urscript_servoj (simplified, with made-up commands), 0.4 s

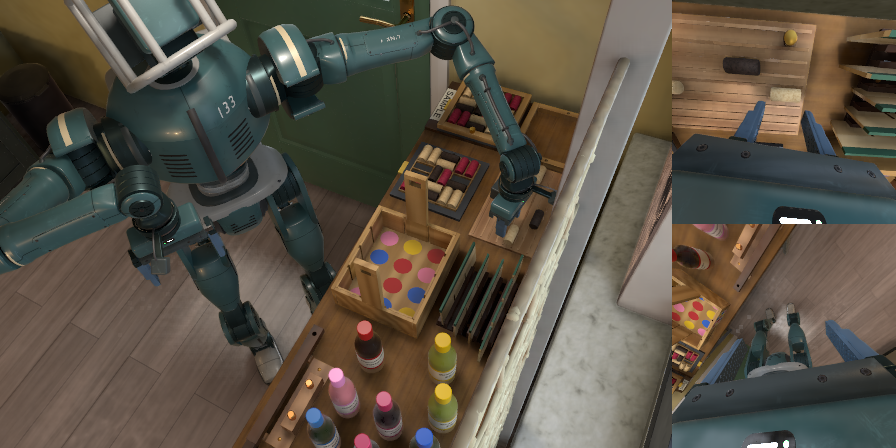R joints 115 39 -86 119 -63 97 -97, 333 -115 352, 0 0 -100, 0 -100 0, 110. L joints 85 82 -109 87 90 -67 32, 382 529 62, -2 0 -100, 45 -89 -1, 52. Torso joints 489. Base. Camera 968 6 1221, -55 13 -82, 42 90 -13
right: servoj([2.0149, 0.6751, -1.5045, 2.0822, -1.0976, 1.6923, -1.6930])
right: rq_move(0)
left: servoj([1.4893, 1.4296, -1.9078, 1.5210, 1.5783, -1.1742, 0.5605])
left: rq_move(136)
set_torso([0.489])
set_base([0.000, 0.000, 0.0000])

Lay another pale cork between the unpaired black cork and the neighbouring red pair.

right: servoj([2.0135, 0.6756, -1.5054, 2.0827, -1.0989, 1.6914, -1.6935])
left: servoj([1.5354, 1.3743, -2.0003, 1.4375, 1.6264, -1.1330, 0.6811])
